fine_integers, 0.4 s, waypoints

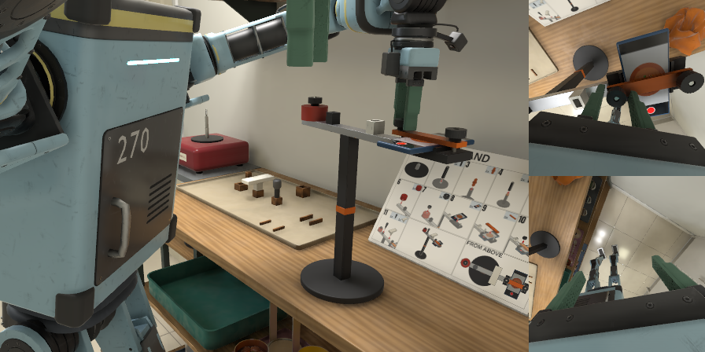R 373 -216 495, 0 0 -100, 0 -100 0, 110. L 490 154 376, -1 0 -100, 28 -96 0, 39. Base. Camera 432 -654 498, -22 94 -27, 97 23 0
37348,-21632,49452,31413,19,37,11000,49023,15395,37626,-31087,-4367,226,3936,0,0,0

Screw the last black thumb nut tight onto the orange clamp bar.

37304,-21628,49492,31405,15,80,11000,48972,15407,37655,-26373,-17012,140,3936,7,0,-1
